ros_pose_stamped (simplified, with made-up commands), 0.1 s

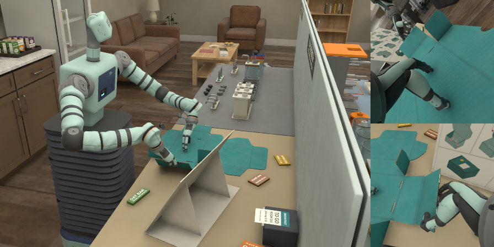R 480 -239 75, -27 64 -72, 82 -23 -52, 28, tips 13 11 91, 13 68 91, 5 36 62. L 503 25 13, 1 -3 -100, 0 100 -3, 81, tips 13 10 102, 17 -81 106, 4 -89 105. Base. Camera 909 -1549 878, -23 88 -41, 97 25 -1
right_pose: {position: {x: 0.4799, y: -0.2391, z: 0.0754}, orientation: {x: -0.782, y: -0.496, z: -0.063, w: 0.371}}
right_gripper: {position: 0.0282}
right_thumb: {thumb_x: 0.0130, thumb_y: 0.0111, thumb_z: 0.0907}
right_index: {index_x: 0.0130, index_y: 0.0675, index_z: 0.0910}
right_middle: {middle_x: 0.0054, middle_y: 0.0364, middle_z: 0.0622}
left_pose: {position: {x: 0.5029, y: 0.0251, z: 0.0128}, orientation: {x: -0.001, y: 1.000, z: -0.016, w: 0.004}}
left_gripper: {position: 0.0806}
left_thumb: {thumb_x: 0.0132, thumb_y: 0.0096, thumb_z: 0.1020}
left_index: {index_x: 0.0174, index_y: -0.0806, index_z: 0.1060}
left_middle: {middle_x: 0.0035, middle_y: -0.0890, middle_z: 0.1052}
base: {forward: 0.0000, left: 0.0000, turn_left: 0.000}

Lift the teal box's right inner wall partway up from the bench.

right_pose: {position: {x: 0.4810, y: -0.2355, z: 0.0827}, orientation: {x: -0.782, y: -0.496, z: -0.061, w: 0.372}}
right_gripper: {position: 0.0279}
right_thumb: {thumb_x: 0.0130, thumb_y: 0.0110, thumb_z: 0.0908}
right_index: {index_x: 0.0132, index_y: 0.0670, index_z: 0.0908}
right_middle: {middle_x: 0.0054, middle_y: 0.0364, middle_z: 0.0623}
left_pose: {position: {x: 0.5029, y: 0.0309, z: -0.0026}, orientation: {x: -0.001, y: 1.000, z: 0.001, w: 0.000}}
left_gripper: {position: 0.0665}
left_thumb: {thumb_x: 0.0124, thumb_y: 0.0062, thumb_z: 0.1023}
left_index: {index_x: 0.0166, index_y: -0.0741, index_z: 0.1069}
left_middle: {middle_x: 0.0036, middle_y: -0.0651, middle_z: 0.1069}
